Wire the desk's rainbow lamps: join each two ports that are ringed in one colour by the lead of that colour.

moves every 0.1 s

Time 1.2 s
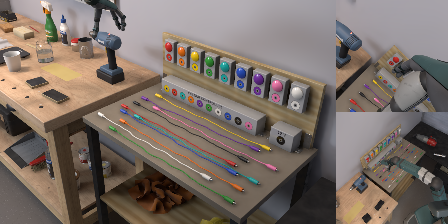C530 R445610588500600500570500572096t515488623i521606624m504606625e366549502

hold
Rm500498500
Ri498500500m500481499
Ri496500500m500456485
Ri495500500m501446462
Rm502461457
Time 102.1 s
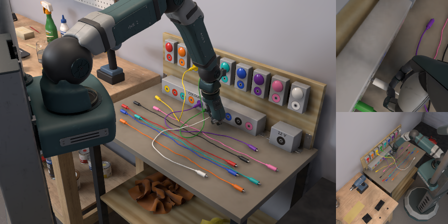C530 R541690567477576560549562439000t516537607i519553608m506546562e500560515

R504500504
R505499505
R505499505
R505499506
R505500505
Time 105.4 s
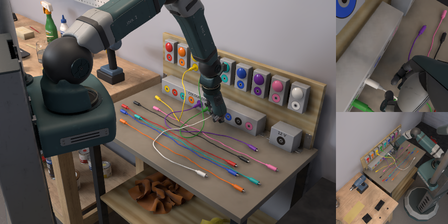C530 R540682562477577560551562441008t518531607i518563608m506543574e499551511

R459461485502483494500
R447467496503475492500
R442472502503472490500
R440473504504471489500
R440475506504471489500
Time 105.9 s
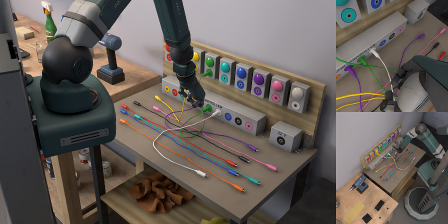C530 R514665558466578553579554471008t518531607i518563608m506543574e484529507

R441479508504471489500
R443487512504471489500
R446495516505471488500
R450504520505471488500
R453513523505471487500
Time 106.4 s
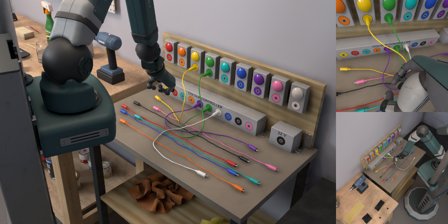C530 R487659563459583539591536519008t518531607i518563608m506543574e470523509

R455522526506472487500
R458528529506473487500
R460531530506473486500
R461533530507474486500
R465537527507478487500
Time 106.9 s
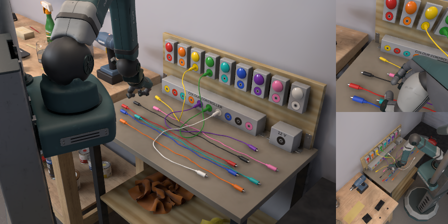C530 R467673576464589528576510564008t518531607i518563608m506543574e462538526

R471540522506482490500
R481540515503489494500
R490535508
R496521503
R499508500
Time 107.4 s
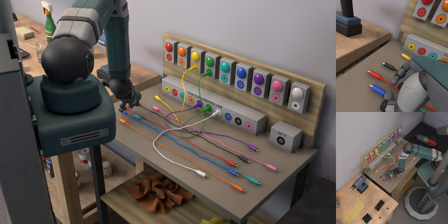C530 R458690583468591527564500577008t518531607i518563608m506543574e457556536

hold
hold
R501507500
R500514500
R500518500
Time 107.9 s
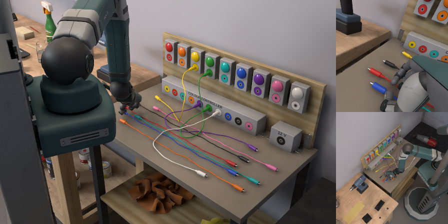C530 R458693583468591527564500577008t518531607i518563608m506543574e458559537

R500516500
R500510500
hold
hold
Rt500505500i501495500
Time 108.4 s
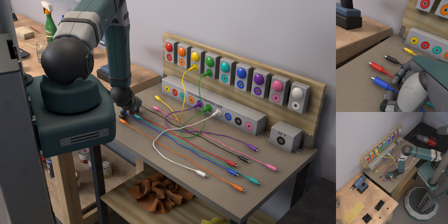C530 R458697583468591527564500576007t518531606i518563608m506543574e458563538

hold
R500502499i501495500
Ri500495500
Ri500495500
Rt499502500i500495500
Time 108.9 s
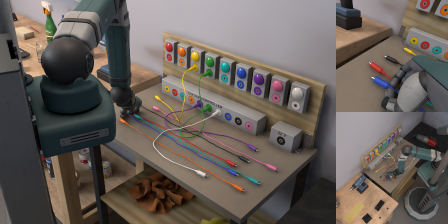C530 R458697583468591527564500576000t518536606i519556608m506544574e458563538

Rt499502500i500495500
Rt499500499i500498499
Rt500505497i501494497m500500498
Rt501509495i502491494m500500497
R499500499t501510496i502491495m500500497
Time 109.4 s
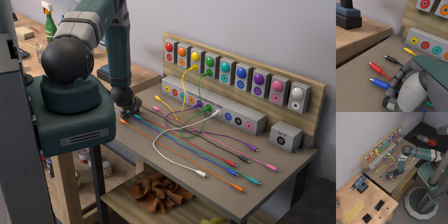C530 R458697583468591527564500576000t518537605i519553607m506544572e458563538

R498493498m500500497
R497485498500500501500t501509495i501491495m500500497
R497481498t501506497i499493497m500500497
R498482497t501504498i499496498m500500497
R499488498m500500497
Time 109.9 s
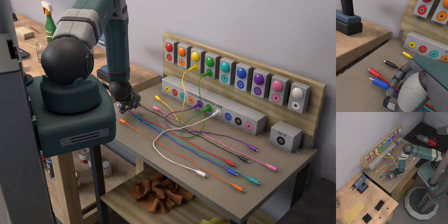C530 R457691582467590527565500576000t517537606i519553608m506544568e457557536

Rm500500497
Rm500500497
hold
R500498501500501501500
R504486503499505505500m500501499
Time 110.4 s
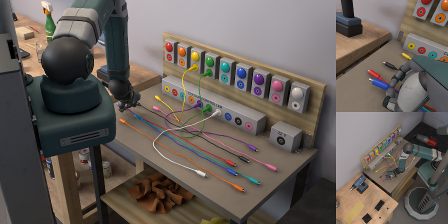C530 R457689582467590527565501576000t517537606i520553608m506544564e457555536

R509472507497511509500
R514459509495517514500
R517453508494521516500
R523455500494523516500t501505498i500495498
R529460490494524515500
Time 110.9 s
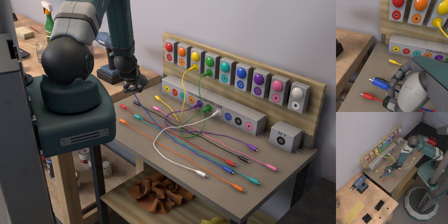C530 R464670585456584532582523553000t517537606i519553608m506545563e459537525

R536468478494525513500
R541474469494525512500t501506497i501494497
R545480463494526511500t501508496i501493496
R547484461493526510500t501509496
R549490461494526510500t502510495i502492495
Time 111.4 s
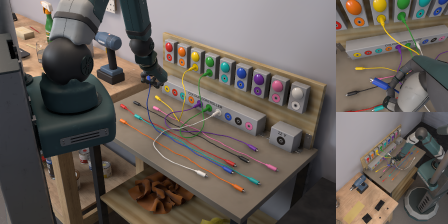C530 R484657571456578544589545509000t517537606i519552608m506545563e467523511

R551496462494526509500t502510494i502491494
R553505464494526509500t502511494i502490494
R555512467494526509500
R555520470495526509500
R554524472496525508500
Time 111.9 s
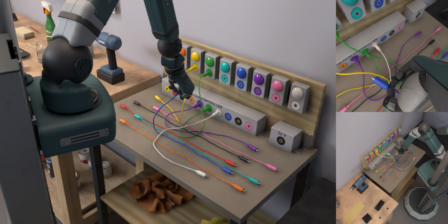C530 R510659555467577555574557465000t517537606i519552608m506545563e480524504

R553527474496524508500
R551528477496522507500
R547530486497518506500
R541531496498513504500
R532530506499508502500
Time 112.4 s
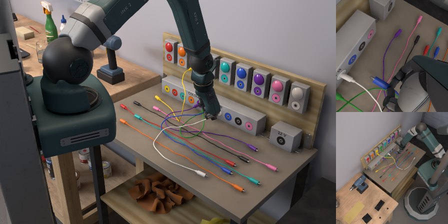C530 R535674547478577560550561439000t517537606i519552608m506545563e497539504

R525528512
R520527516
R519526517
R517522516
R514518513
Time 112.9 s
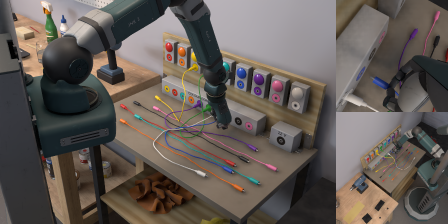C530 R545688555479577560548562438000t517537606i519552608m506545563e503555509

R508510507
hold
R500500500t501508496i501493496
Rt501505498i501495498m500501499
hold
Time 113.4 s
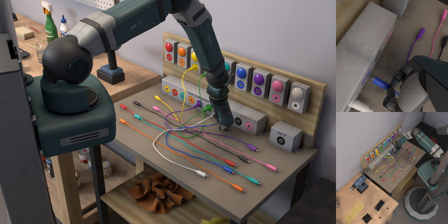C530 R547690557479577560548562438000t517537607i519552608m506545563e504559510

R500500501500498499500i501495497
R500501502500496499500
R501501503
R503501503
R503500503
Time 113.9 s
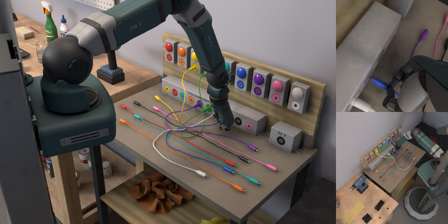C530 R548691558478577560551561440000t517537607i519552608m506546562e504560510

R503500502
R503499501
R503498501t501507496i501494496
Rt502508496i502493496
Rt502509495i502492495
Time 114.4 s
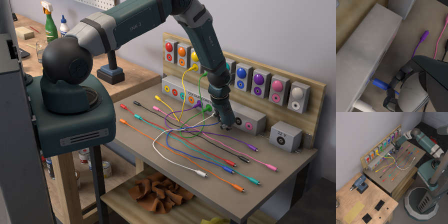C530 R549690558478577560551561439000t516537607i519553608m506546562e504560510

R502499502t502510495i501491494
Rt502511494i500489493
hold
hold
hold
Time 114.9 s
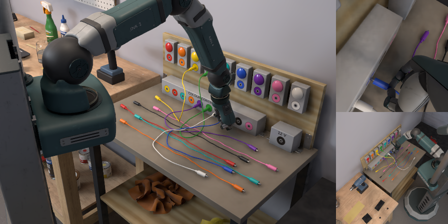C530 R549690558478577559551561439000t516538606i519553608m506546562e504560510

hold
R500500499
R498500498
R497500496
R496499496t502508496i501492495
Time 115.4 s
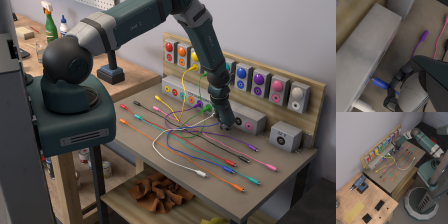C530 R548690557478577560551561439000t516538606i519553608m506546562e504560510

Rt502505498i501495497
hold
hold
hold
R500501499
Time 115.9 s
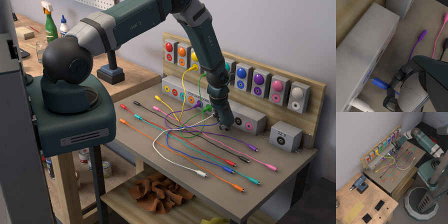C530 R548690557478577560551561439000t517537607i519553608m506546562e504559510

R501502500
R503502501
R503500502
R503499503
R503500503
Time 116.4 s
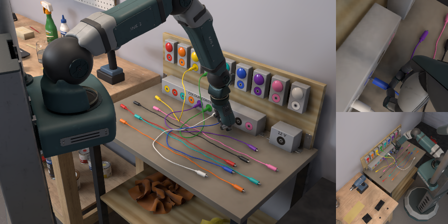C530 R549691558478577560551561439000t517537607i519553608m506546562e504560510

R502500502
R502500502t501507496i501493496
Rt502508496
Rt502509495i502492495
Rt503510494i502490494
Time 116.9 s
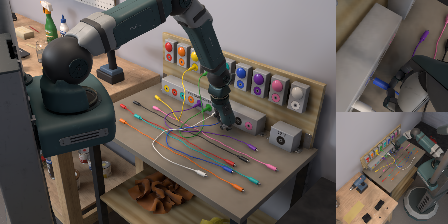C530 R549691558478577560551561439000t516537607i519553608m506546562e505561510

R500500500t503511494i502489493
R498500497
R496499496t502509495i501491494
R496500496t502506497i501494497
R498500498t502505497i501495497
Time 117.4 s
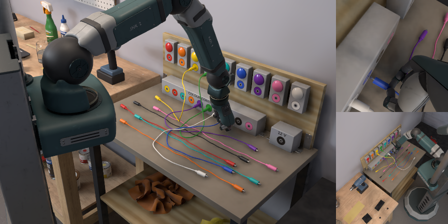C530 R548691557478577560551561439000t517537607i519552608m506546562e504560510

hold
hold
hold
R500498500500498499500
R501497501500497499500
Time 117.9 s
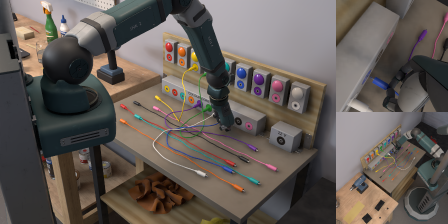C530 R548691557478577559552561440000t517537607i519552608m506546562e504559510

R502497501
R503499502
R504500503
R504500504
hold
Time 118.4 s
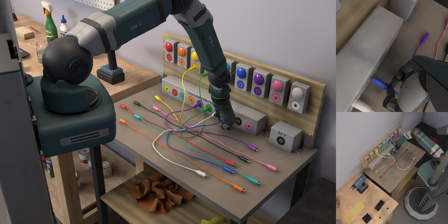C530 R549690558477577559553561441000t517537607i519552608m506546562e505560510

Rt501507497i501494497
Ri501493496
Rt502509496
Rt502510495i502491495
R502500502t502511494i502490494
R503501504
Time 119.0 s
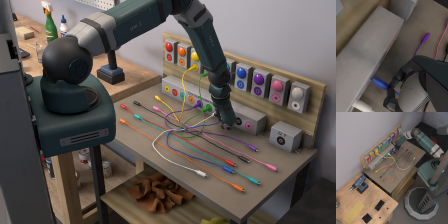C530 R549690558477577559553561441000t516537607i519552608m506546562e505560510

R504501505i502490493
R505500505t503511494
R505499505
R505499505
R506499506
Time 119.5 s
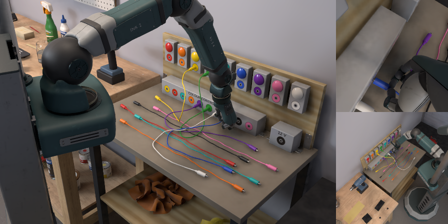C530 R550691559477577559553561441000t516538606i520553608m506546562e505561510

R507499507
R506499506
R507499507
hold
R506498506
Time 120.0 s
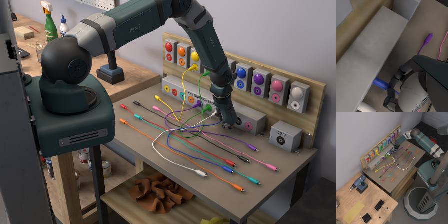C530 R551691559477578559552561440000t516537606i520552608m506546562e505562510

R504498504
R501498501
R500499500
R499499499
hold
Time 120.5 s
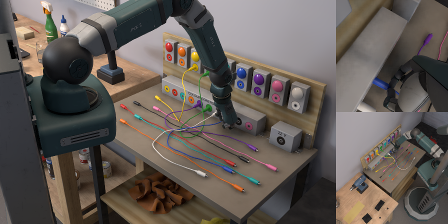C530 R550690559477577559553561441000t517537606i520553608m506546562e505561510

hold
Rt502508496i501492495
Rt501505498i500495497
hold
R500500500t501503498i499497497m500499503
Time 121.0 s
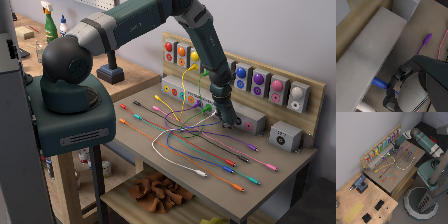C530 R550690559477577559553561441000t517537607i519553608m506546562e505561510

Rt501498499i499505499m500499506
Rt501494501i499510500m500498510
Rt501493502i499510500m500499505
Rt500496500i499506500m500500502
Rm500500502
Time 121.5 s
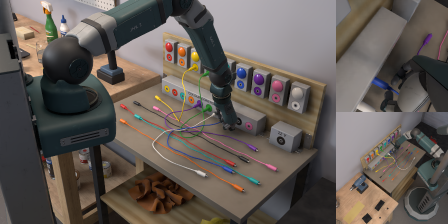C530 R550690559477577559553561441007t518531607i518563608m506544570e505561510

Rm500500504
Rm500500502
Ri500499500m500500502
hold
hold
R500489492
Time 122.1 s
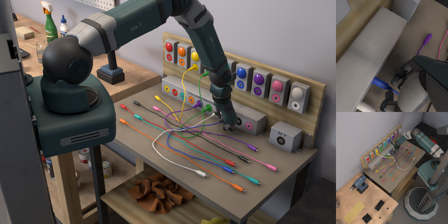C530 R550690559477577559553561441007t518531606i518563608m507543574e505561510

R499477484500499500500
R497466475500495498500
R496465471499489496500
R502476475499481493500
R509491484498475491500
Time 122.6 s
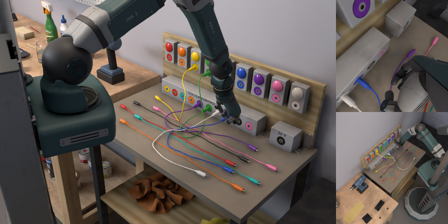C530 R550676547472580553568555452007t518531606i518563608m507543574e503546502

R513500489497471489500
R514501490497471488500
R513501490496471487500
R513501490495472487500
R513501490494472487500
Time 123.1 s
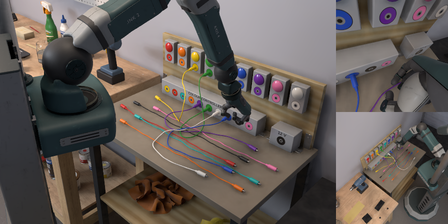C530 R557677541469590532593536491007t518531606i518563608m507543574e506546498

R513500490493472486500
R512500490493472486500
R511501490492473486500
R511501490491474485500
R511501490491474485500
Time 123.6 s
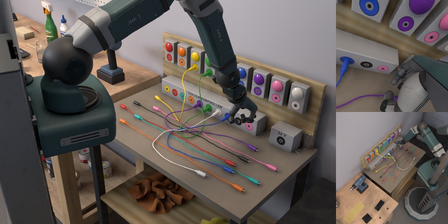C530 R563678535484598506593513534007t518531606i518563608m507543574e508547496

R511501490490474485500
R511501490489474484500
R510501490488475484500
R510503490488476484500
R510511490488479485500
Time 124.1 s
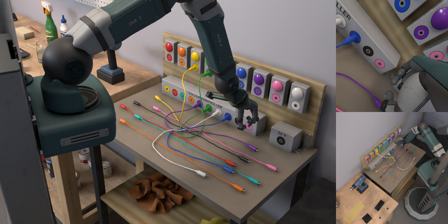C530 R570679529514598485571501570007t518531606i518563608m507543574e509548495

R509519490489482487500
R507527493493489492500
R504529496
R502520498
hold
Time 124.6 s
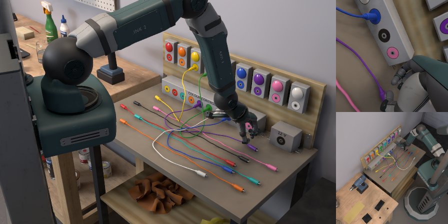C530 R573690527525595480562500579007t518531606i518563608m507543574e514558495

hold
hold
hold
R500507500
R499514500
